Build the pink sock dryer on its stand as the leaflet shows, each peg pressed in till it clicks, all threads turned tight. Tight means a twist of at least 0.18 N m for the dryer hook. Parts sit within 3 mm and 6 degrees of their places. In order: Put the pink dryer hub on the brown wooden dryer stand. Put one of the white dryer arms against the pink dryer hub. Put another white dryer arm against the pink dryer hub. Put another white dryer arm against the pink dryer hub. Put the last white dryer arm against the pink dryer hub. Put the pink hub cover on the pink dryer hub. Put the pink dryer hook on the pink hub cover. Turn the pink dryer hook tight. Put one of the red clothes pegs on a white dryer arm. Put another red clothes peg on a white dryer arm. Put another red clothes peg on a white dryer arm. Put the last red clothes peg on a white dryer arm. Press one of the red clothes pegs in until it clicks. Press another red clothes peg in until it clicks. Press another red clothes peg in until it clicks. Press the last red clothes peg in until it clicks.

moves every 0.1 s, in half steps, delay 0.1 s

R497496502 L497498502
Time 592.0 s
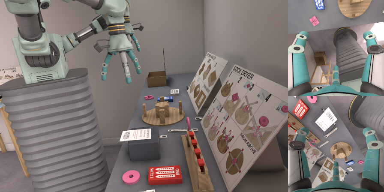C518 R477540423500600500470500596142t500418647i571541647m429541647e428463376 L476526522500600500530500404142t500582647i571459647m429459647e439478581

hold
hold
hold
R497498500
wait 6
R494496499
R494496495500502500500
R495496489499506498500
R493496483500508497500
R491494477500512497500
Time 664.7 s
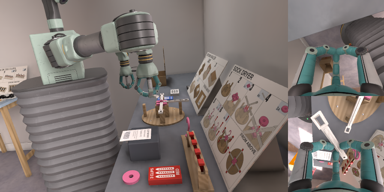C518 R499571447499600498595500469016t500485632i517509632m487507631e496504378 L465586546500600500513500401000t500508633i507496633m493497634e438517610

R498562646503408500500
R497562632500418500500t500502498i496496497
R498558612502430499500m502501500
R498552584502448499500
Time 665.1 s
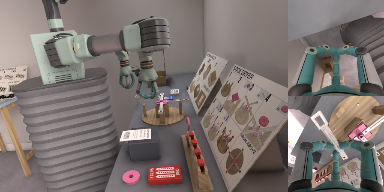C518 R499581470499600498598501517016t500485632i517509632m487507631e508507403 L465586546500600500513500401000t500508633i507496633m493497634e438517610

R497544558502462499500
R499530533
hold
hold
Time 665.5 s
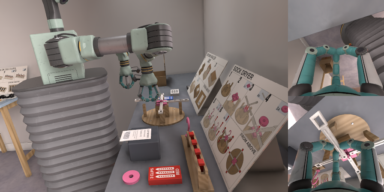C518 R499589481500600498591501541016t500485631i517508631m487507632e511511416 L465586546500600500513500401000t500508633i507496633m493497634e438517610

hold
R497498500
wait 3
R498498497
hold
hold
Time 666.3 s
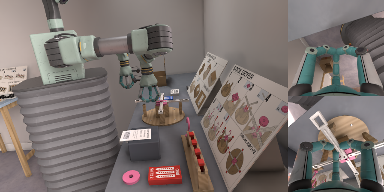C518 R499590482500600499591500542016t500485631i517508631m487507632e511511417 L465586546500600500513500401000t500508633i507496633m493497634e438517610

R497506495499502498500
R497514495498506497500
R495520496
R496520498
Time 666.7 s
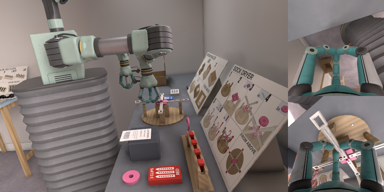C518 R499591481501600498591500541016t500485631i517508631m487507632e511512417 L465586546500600500513500401000t500508633i507496633m493497634e438517610

R499514498
Rt500502499i495498498m503498497
Rt500500499i497499499m501500499
Rt500495500i500502500m496503500
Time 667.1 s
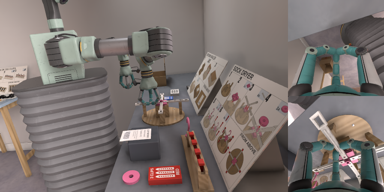C518 R499594482502600498592499540015t500485631i517509632m488506631e511513417 L465586546500600500513500401000t500508633i507496633m493497634e438517610

Rt500492502i503503501m492505502
Rt500492502i503503501m492506502
Rt500495501i503502501m493505501 Lm505502497
Rt500498500m494504501
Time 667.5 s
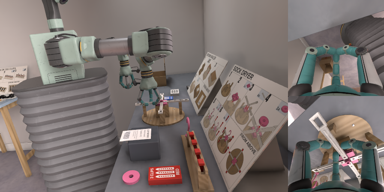C518 R499594481502600497592499540027t500477633i519511632m482510632e511514417 L465586546500600500513500401000t500508633i507496633m493497634e438517610

hold
R499500498m496503502
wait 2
R498500501500512500500m497503503
R499500506500522500500
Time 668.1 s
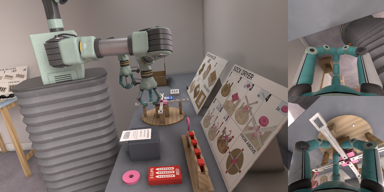C518 R499594482502600497592499540031t500476633i520512633m480512631e511513417 L465586546500600500513500401000t500508633i507497633m493497634e438517610

R499500506500522500500
hold
R499500498501504502500
R498500497501496502500
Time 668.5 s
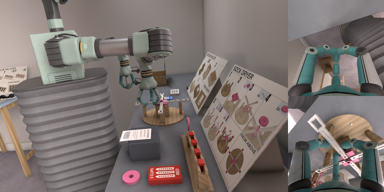C518 R499594482502600497595499530032t500476633i520512633m478513633e511514418 L465586546500600500513500401000t500508633i507497633m493497634e438517610

Rm499501502
hold
hold
Rm499500501
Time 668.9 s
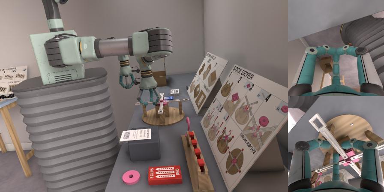C518 R499593482502600497595499532032t500476633i520512633m479513633e511514418 L465586546500600500513500401000t500508633i507497633m493497634e438517610

Rm500500501
Lm505501497
R499502498500498500500
R499502496502490499500
R500500493502482499500
R499500491m500501500
hold
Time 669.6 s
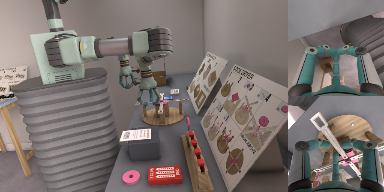C518 R499594482503600497593499537031t500476633i520512633m480511633e511514418 L465586546500600500513500401000t500508633i507497633m493497634e438517610

R499500498501498502500
R500500500501502502500
R500500500501504502500m498502501
hold
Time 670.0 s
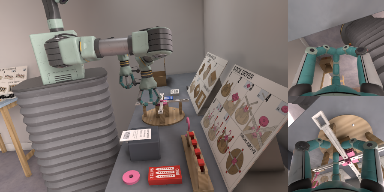C518 R499594482502600498592499539030t500476633i520512633m481511632e511513417 L465586546500600500513500401000t500508633i507497633m493497634e438517610

hold
hold
R499500498500496500500m498503502
R498500497500494500500
Rm497503502
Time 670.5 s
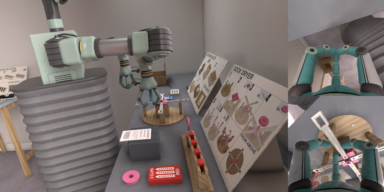C518 R499594482502600498593499538030t500476633i520512633m480511632e511514417 L465586546500600500513500401000t500508633i507497633m493497634e438517610

hold
R500500500500500500500
R500500500500504500500
Rm497503502
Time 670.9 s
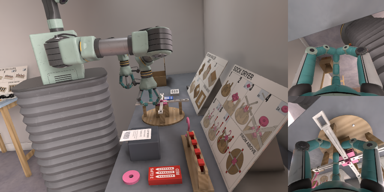C518 R499594481502600497592499540031t500476633i520512633m480511632e511513418 L465586546500600500513500401000t500508633i507497633m493497634e438517610

R500500500501504502500
hold
hold
hold
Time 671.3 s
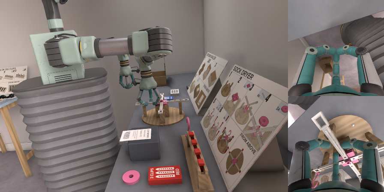C518 R499594482502600497593499538031t500476633i520512633m480511632e511513418 L465586546500600500513500401000t500508633i507497633m493497634e438517610

R500488497
R499476496
R498460487m498503502
R494448475m501500500
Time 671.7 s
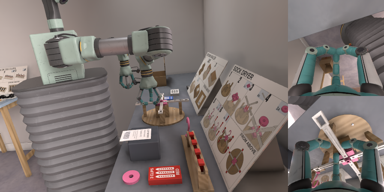C518 R499592481502600497593499538033t500476633i520512633m478514634e511513417 L465586546500600500513500401000t500508633i507497633m493497634e438517610

R491436450m502498499
R487430426501500502500
R487432416m501498499
R486440417501500502500
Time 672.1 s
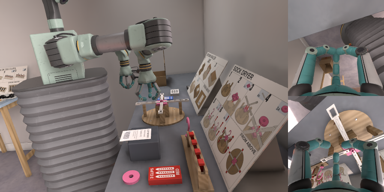C518 R498583474502600498593499538032t500476633i520512633m479512633e510507410 L465586546500600500513500401000t500508633i507497633m493497634e438517610

R487448423501500502500
R487452426501500502500
R487452419501500502500
R485454413501500502500
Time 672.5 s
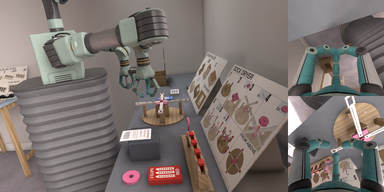C518 R496575462501600499593500538031t500476633i520512633m479512633e505501396 L465586546500600500513500401000t500508633i507497633m493497634e438517610

R484468418502500503500
R487484433
R490494458
R495498479
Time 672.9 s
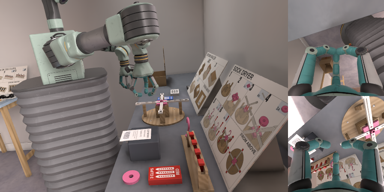C518 R494570450500600500593500538031t500476633i520512633m479512633e498498382 L465586546500600500513500401000t500508633i507497633m493497634e438517610

hold
hold
hold
hold
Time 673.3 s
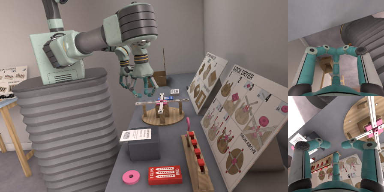C518 R494570448499600500593501538031t500476633i520512633m479512633e496498379 L465586546500600500513500401000t500508633i507497633m493497634e438517610

hold
Rt500494506i506503506m494503506
Rt500478513i521512514m479512514
Rt500459515i536521515m464521515
Rt500451507i542524507m458525507
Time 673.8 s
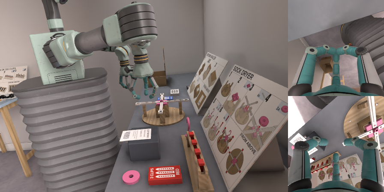C518 R494570448499600500593501538059t500462643i533519643m467519644e496498379 L465586546500600500513500401000t500508633i507497633m493497634e438517610

Rt500465501i529516501m472517501
Rt500481497i517510497m483510497
hold
hold
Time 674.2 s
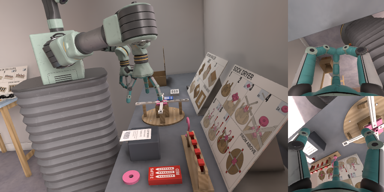C518 R494570448499600500593501538142t500419647i569540647m431540647e496498379 L465586546500600500513500401000t500508633i507497633m493497634e438517610

hold
hold
R500498473500504500500t500506501i496498500m503498500
R502498440500510500500t500514501i489494501m510494500
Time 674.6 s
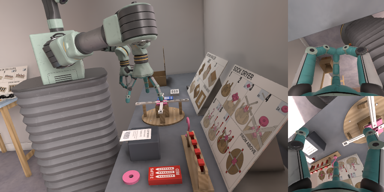C518 R494570448499600500593501538142t500418646i570541646m429541647e496498379 L465586546500600500513500401000t500508633i507497633m493497634e438517610

R505498396499518498500t500513500i489494500m510494500
R504498363500524497500t500509500i490494500m509495500
R500498341502528499500t500505499i491495499m509495499
R492498329500530500500t500504500i490494500m509495500
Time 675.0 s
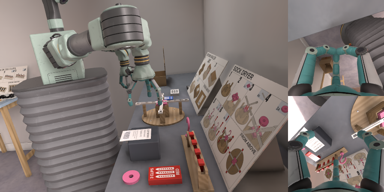C518 R495570433500600500596500529119t500433647i557533647m441534647e487500367 L465586546500600500513500401000t500508633i507497633m493497634e438517610

R482498332500530500500t500505500i490494500m509494500
R472498341497528500500t500507500i489494500m510494500
R463498367497526500500t500508500i490494500m510494500
R458498392497522500500t500508500i490494500m510494500
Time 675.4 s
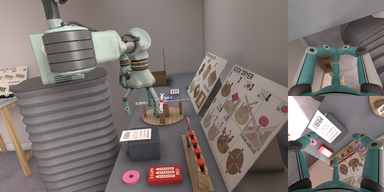C518 R493570407500600501599500514095t500440647i545526647m453527647e461508347 L465586545500600500513500401000t500508633i507497633m493497634e438517610

R456500416498518501500t500508500i496497500m510494500
R454506425498516501500t500508500i496497500m504498500
R448526419498520501500t500508500i496498500m504498500
R445546412498524501500t500510500m503499500
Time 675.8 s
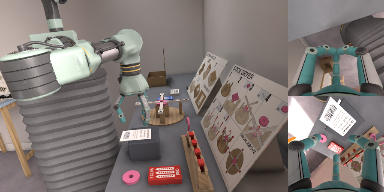C518 R487571393500600501600500504076t500450647i538522647m462522647e442517340 L465586545500600500513500401000t500508633i507497633m493497634e438517610

R450562415499524498500t500502500i495497499m506496499e386518487
R461570427499522498500t500502500i499499500m502499500e412498493
R475570444499518498500t500503500i498498500m503498500e443484496
R484570457497516500500t500507499i494497499m506497499e468478496
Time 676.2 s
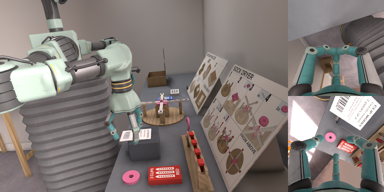C518 R480581380500600501600500491067t500455647i534520646m466520646e425521338 L465586545500600500513500401000t500508633i507497633m493497634e438517610

R490580461498516501500t500501500i499500500m500500499e486482498
R490590461500516500500t500501500i503502500m497502500e493478497
R489588466500514500500e500482497
R489574474499510498500e509484499
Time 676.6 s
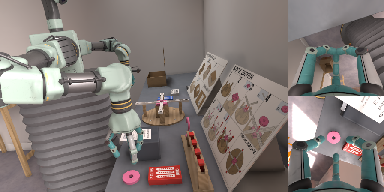C518 R478594374500600500598500483063t500459647i534520646m466520646e420518337 L465586546500600500513500401000t500508633i507497633m493497634e438517610

R492546486
R495524493
hold
hold
